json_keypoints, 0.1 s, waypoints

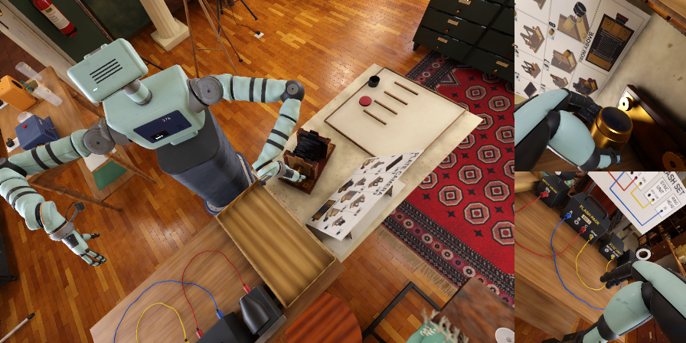R 460 -341 320, 0 0 -100, 98 17 0, 81, tips 13 -10 103, 18 89 104, 3 90 105. L 409 413 104, -37 30 -88, -72 -69 7, 36, tips 10 -14 104, 21 -62 105, 6 -64 105. Base. Camera 788 295 1037, -45 -3 -89, 34 92 -20
{"right": {"points": [459.6, -341.2, 440.2, 410.4, -349.9, 320.0, 509.5, -332.4, 320.3], "thumb": [12.6, -10.4, 103.3], "index": [17.8, 89.0, 104.3], "middle": [3.4, 89.6, 105.3]}, "left": {"points": [453.4, 377.6, 209.9, 388.4, 394.1, 106.5, 429.3, 432.8, 102.3], "thumb": [9.7, -14.1, 104.2], "index": [20.9, -62.3, 105.5], "middle": [5.8, -64.0, 104.8]}, "base": [0.0, 0.0, 0.000]}

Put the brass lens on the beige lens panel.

{"right": {"points": [460.2, -340.6, 440.3, 410.6, -349.4, 320.3, 509.7, -332.4, 320.2], "thumb": [12.6, -10.3, 103.3]}, "left": {"points": [479.0, 398.3, 201.9, 396.5, 401.0, 112.4, 424.6, 427.7, 97.0], "thumb": [17.5, -56.5, 86.7], "index": [17.7, -39.5, 98.3], "middle": [4.4, -44.1, 97.5]}, "base": [0.2, -0.8, -0.001]}
